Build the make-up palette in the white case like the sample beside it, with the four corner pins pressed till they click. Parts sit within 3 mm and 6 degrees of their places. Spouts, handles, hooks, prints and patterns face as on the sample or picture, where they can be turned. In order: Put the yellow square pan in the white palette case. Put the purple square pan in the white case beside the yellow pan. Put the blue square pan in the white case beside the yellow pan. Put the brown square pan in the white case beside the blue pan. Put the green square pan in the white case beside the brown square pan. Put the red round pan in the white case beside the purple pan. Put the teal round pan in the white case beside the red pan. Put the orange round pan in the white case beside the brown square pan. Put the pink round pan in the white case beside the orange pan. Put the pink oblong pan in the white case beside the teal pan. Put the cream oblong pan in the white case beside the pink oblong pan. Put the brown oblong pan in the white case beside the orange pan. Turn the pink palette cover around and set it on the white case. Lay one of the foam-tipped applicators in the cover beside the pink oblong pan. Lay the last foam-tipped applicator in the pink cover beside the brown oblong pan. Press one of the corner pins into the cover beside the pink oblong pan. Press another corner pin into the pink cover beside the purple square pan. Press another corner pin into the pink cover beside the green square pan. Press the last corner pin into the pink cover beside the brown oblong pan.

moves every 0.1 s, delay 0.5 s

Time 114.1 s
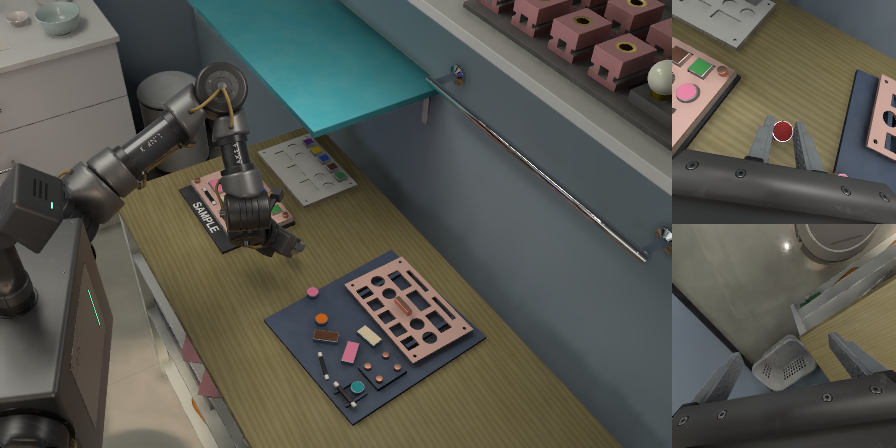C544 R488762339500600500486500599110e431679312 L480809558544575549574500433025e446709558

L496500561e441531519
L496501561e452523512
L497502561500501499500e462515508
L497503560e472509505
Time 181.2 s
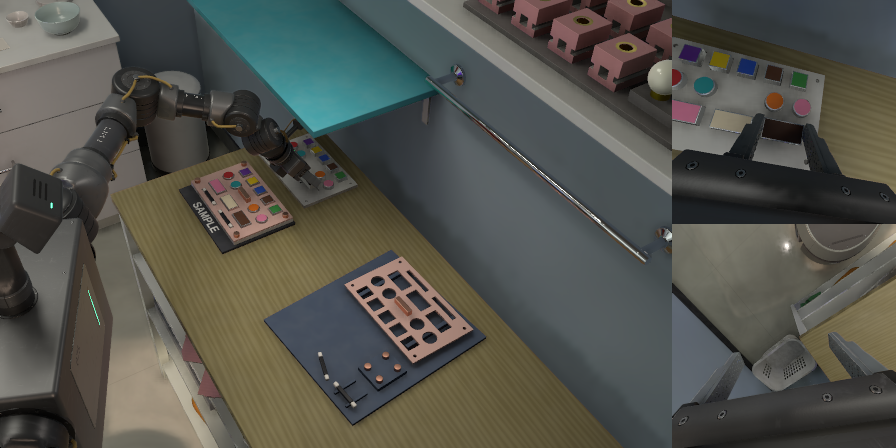C544 R488762339500600500486500599110e432679312 L488813618550581530551500414051e393737596

L499507500
hold
hold
hold
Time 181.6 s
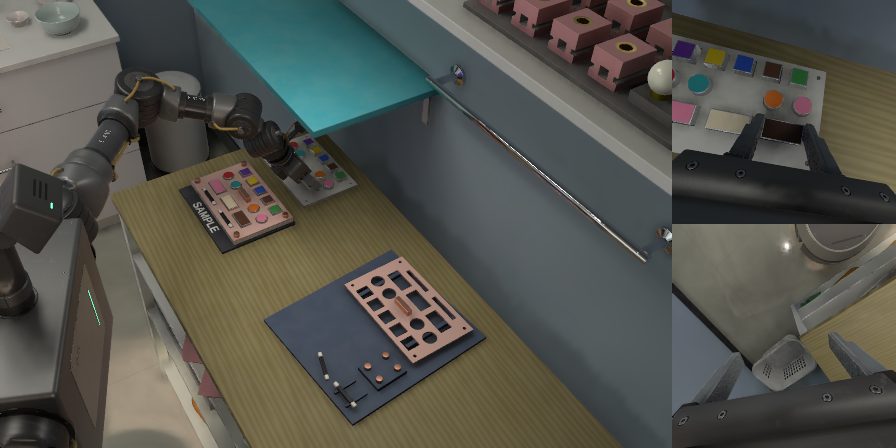C544 R488762339500600500486500599110e432679312 L488816618550582530551501414051e395738596

L500501500500500500510
L500501500499500500507
L500501500
L500500500500500500500
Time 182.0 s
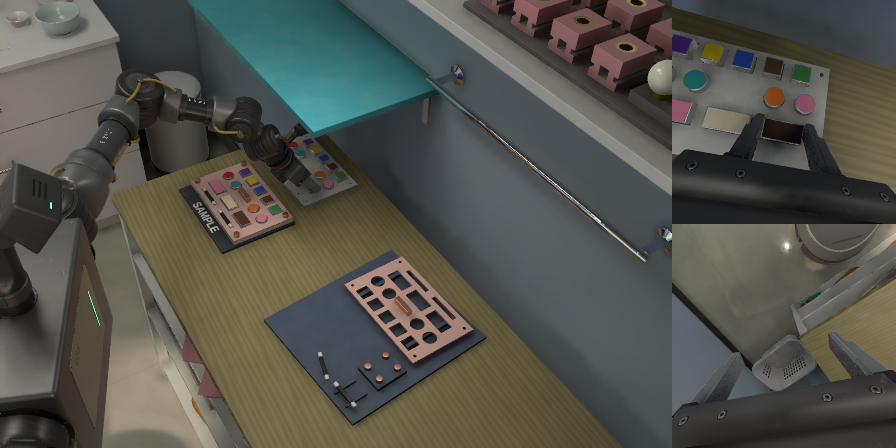C544 R488762339500600500486500599110e432679312 L488818618550581530551501414051e395739596

L500496499
L500490499
L501486497
L501487492
L502489484500500500494e500493499
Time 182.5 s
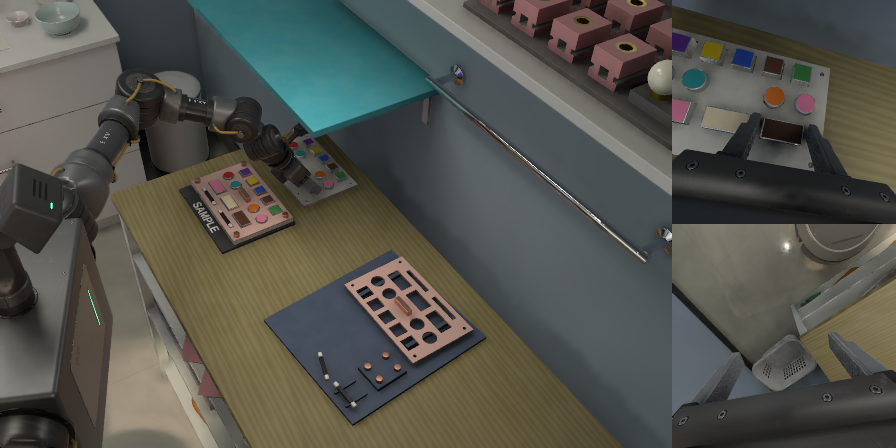C544 R488762339500600500486500599110e432679312 L488818618550582529551500414058e395739596

L503491477e504492499
L504492471
L505491466
L506490464500500500494
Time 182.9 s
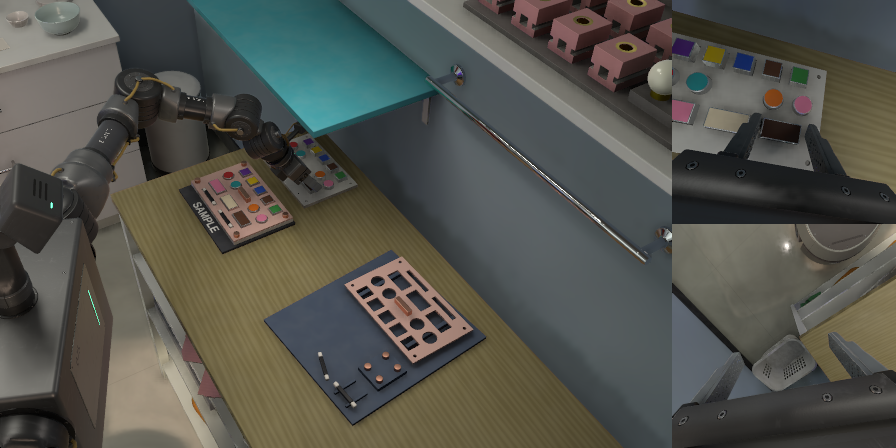C544 R488762339500600500486500599110e431679312 L488815618550581530551500414058e394738596

L507490464
L508491463499500500494
L509491464
L510493465500500501494
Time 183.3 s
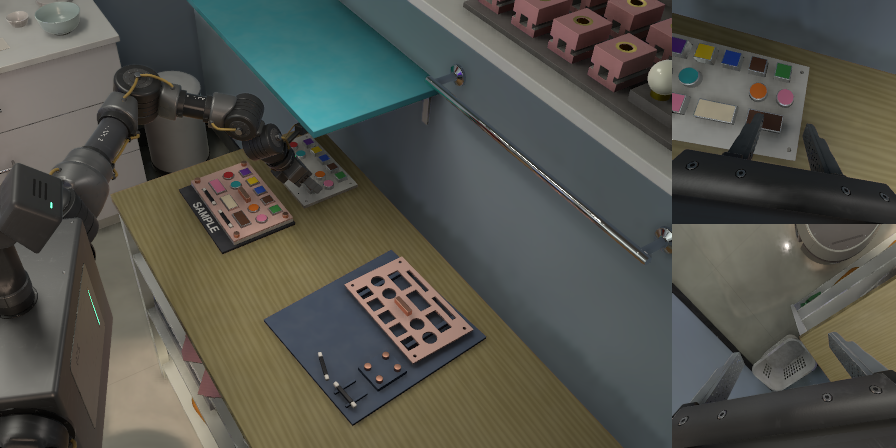C544 R488762339500600500486500599110e432679312 L489811609550581530551500414052e395736596

L510496464e527488490
L511499464500500500494e528489489
L512500465500500500500e528491488
L513500466500504501495e524493489
